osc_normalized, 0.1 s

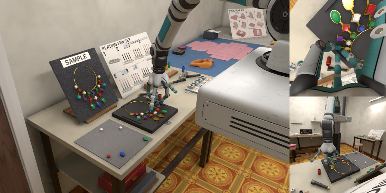R 621 -296 792, 0 0 -100, 100 5 0, 21, tips 0 -19 146, 110 -36 132, 11 15 147, -11 15 146, -109 -36 133. Base. Camera -3 551 1371, 57 -68 -47, -77 -64 0

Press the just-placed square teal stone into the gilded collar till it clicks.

[0.005, 0.001, 0.003, 0.000, 0.000, 0.000, 0.85, 0.000, 0.009, 0.000, 0.000, 0.000, 0.000, -0.006, -0.006, 0.003, 0.000, 0.000, 0.000, 0.000, 0.000, 0.000, 0.000, 0.000, 0.000]
